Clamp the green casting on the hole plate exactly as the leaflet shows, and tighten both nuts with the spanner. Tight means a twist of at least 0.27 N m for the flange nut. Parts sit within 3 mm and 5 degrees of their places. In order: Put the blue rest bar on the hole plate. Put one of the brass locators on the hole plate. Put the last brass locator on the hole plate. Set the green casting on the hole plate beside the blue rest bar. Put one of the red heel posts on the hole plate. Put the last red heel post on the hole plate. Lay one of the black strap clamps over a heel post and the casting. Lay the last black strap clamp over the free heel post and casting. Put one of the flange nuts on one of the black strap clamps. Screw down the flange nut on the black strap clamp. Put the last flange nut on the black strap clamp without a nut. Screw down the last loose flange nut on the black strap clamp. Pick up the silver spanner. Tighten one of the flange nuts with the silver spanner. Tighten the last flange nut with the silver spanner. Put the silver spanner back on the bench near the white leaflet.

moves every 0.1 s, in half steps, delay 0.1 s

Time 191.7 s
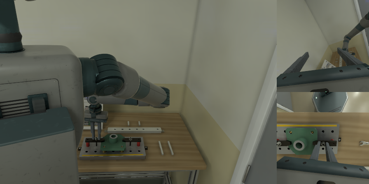C524 R447683485500600500400500496023e531606472 L352549482587507550544535417128e302614401

R499498497500360500500
R500498500500362500500
R501498498500362500500e493470522
R499496497500362500500
R499496497503362499500
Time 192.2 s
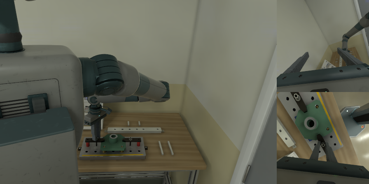C524 R447683485500600500458500409023e530600476 L352549482587507550544535417128e302614401

R499498497502362501500
R499498497500360500500
R499498497500360500500
R499498497501362498500e490474519
R501498498503362499500
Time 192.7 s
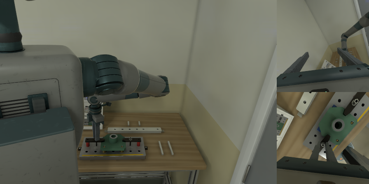C524 R447683485500600500561500421023e529594479 L352549482587507550544535417128e302614401

R501496498500362500500
R501498498500362500500
R499498497500362500500
R499498497500360500500
R499498497500360500500
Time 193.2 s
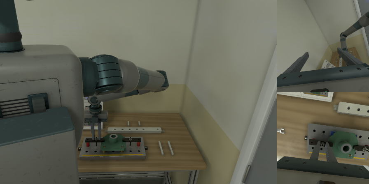C524 R447683485500600500598500517023e528589483 L352549482587507550544535417128e302614401

R499498497500362500500e486476517
R499498497500370500497
R499496497500410500497
R499496497500456500497
R501498496
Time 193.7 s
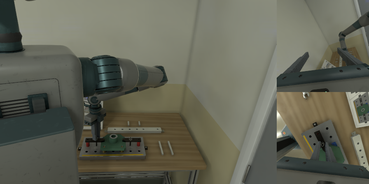C524 R447683485500600500545500589017e526584486 L352549482587507550544535417128e302614401

R501498496500498500497
hold
R501498498500500500497
hold
R500498500500500500497
hold
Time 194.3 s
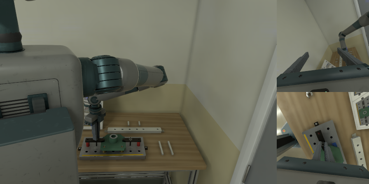C524 R447683485500600500543500590013e526583486 L352549482587507550544535417128e302614401

hold
hold
R500498500503548499500
R500500500502596501500
R500500500500630500500
R500500500500636500500
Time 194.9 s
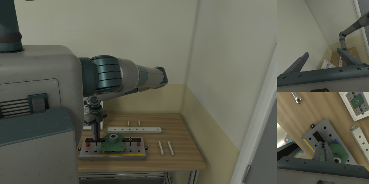C524 R447683485499600500572500570013e526585485 L352549482587507550544535417128e302614401

R500500500500638500500e504520491
R502500501501638498500
R502500501501638498500
R502500501501638498500
R502500501500638500500
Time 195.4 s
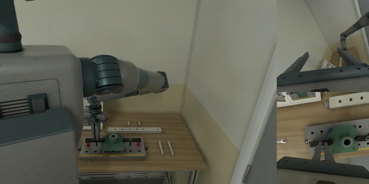C524 R447683485500600500595500470013e528590482 L352549482587507550544535417128e302614401

R502500501500638500500
R502500501500636500500
R503500499501636498500
R503500499501638498500e501522488
R503500499501638498500
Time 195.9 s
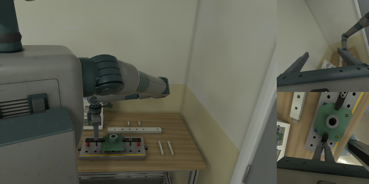C524 R447683485499600500520500402013e530596478 L352549482587507550544535417128e302614401

R503500499500638500500
R503500499500638500500
R503500499500638500500
R503500499498638499500
R501500498498636499500e497526486
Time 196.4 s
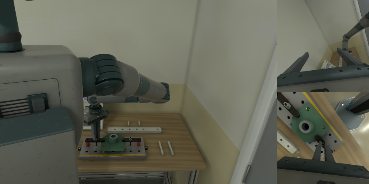C524 R447683485499600501423500437013e531601475 L352549482587507550544535417128e302614401

R501500498500636500500
R501500498500638500500
R501500498500638500500
R501500498500636500500
R501500498500634500500e494532479
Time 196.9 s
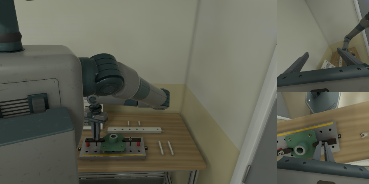C524 R447683485500600500407500538013e531608470 L352549482587507550544535417128e302614401

R501500498500622500500
R501500498500606500500
R501500498500580500500
R499500497500558500500
R499500497500532500500
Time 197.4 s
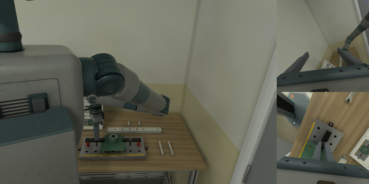C524 R447683485500600500466500594014e530614466 L352549482587507550544535417128e302614401

R497500498502514501506
hold
hold
R498498499500500500500
hold
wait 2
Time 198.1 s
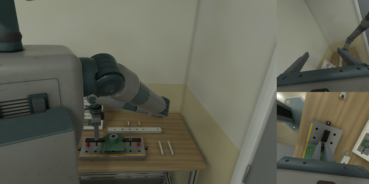C524 R447683485500600500476500597014e530615465 L352549482587507550544535417128e302614401

hold
R498498499502500501514
R497498498502500501509
hold
hold
hold
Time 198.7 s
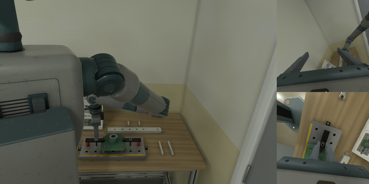C524 R447683485500600501476499597023e530615464 L352549482587507550544535417128e302614401

hold
hold
R501500498
hold
hold
R501498498
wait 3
R499482497500498500500
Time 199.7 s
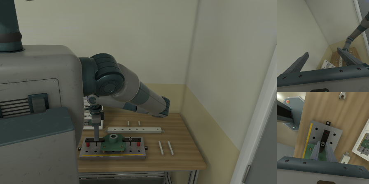C524 R447684485500600501476499597023e530615464 L352549482587507550544535417128e302614401

R497468498501494498500
R479462498502470494500
R460466500504444491500
R438476500506426487500
R428484500509418487505e409506550
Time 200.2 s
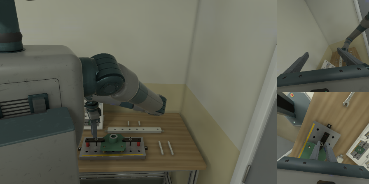C524 R443678485503600503454499589023e526615468 L352549482587507550544535417128e302614401

R422492501512416486500e407504546
R421496503513416487500e412500542
R421498503514416490500
R421498503514416493500
R418496504517416497500
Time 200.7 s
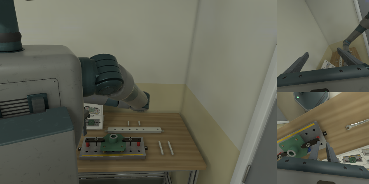C524 R423677487507598517407500536028e504616479 L352549482587507550544535417128e302614401

R415496501516416498505
R413496500516416501500
R413496500518416502500e460480524
R413498500517414504500e470476523
R413498500517414507500e476474522
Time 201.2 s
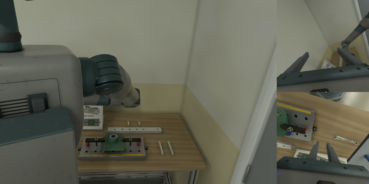C524 R404676488491595530405500470033e493612485 L352549482587507550544535417128e302614401

R413500498515416510500e485476519
R412504495513416513503
R413512493510416514500
R417522491510416514497
R426536489509416515500
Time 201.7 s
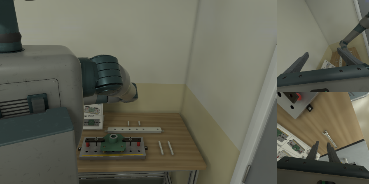C524 R386678488467591526438500421034e490608488 L352549482587507550544535417128e302614401

R438544488505418518500e497478512
R457548489503426517500e498476513
R473544490502440516500e494476513
R486536493499454512500e493482510
R493526496499468509503e492484509
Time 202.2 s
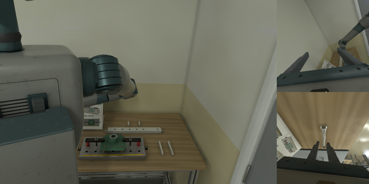C524 R374688485448585505491500400033e489604490 L352549482587507550544535417128e302614401

R499514497499482504500
R502504497501492503497
hold
hold
hold
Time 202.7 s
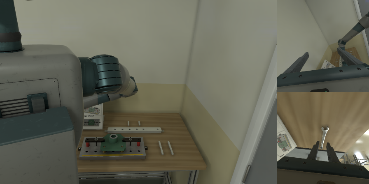C524 R374691485445584498503500400033e489602491 L352549482587507550544535417128e302614401

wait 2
R495506497500500500503
R486516496
R477528495501500498496
R474534495
R476534496
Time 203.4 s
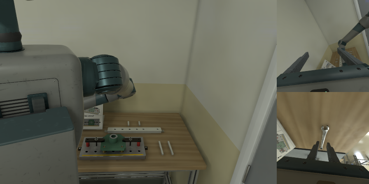C524 R371695485446584498503500400031e486604491 L352549482587507550544535417128e302614401

R481530497
R487522498
R489514498
hold
R498502496
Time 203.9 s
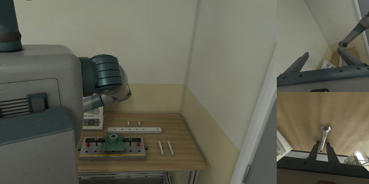C524 R367701485446584499503500400031e481608489 L352549482587507550544535417128e302614401

hold
R501498498500502500469
hold
hold
hold
